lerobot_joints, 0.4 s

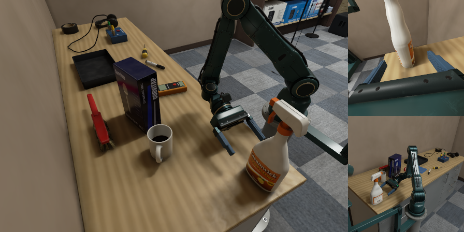R joints 35 43 134 -72 34 82, 294 76 75, 1 96 -29, 100 -1 0, 110. Camera 663 326 555, -32 -66 -68, -89 46 -2
{"j1.pos": 34.9, "j2.pos": 43.3, "j3.pos": 133.6, "j4.pos": -71.8, "j5.pos": 33.9, "j6.pos": 82.2, "grip.pos": 100}

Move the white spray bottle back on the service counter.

{"j1.pos": 34.5, "j2.pos": 44.0, "j3.pos": 134.3, "j4.pos": -71.6, "j5.pos": 33.6, "j6.pos": 81.0, "grip.pos": 100}
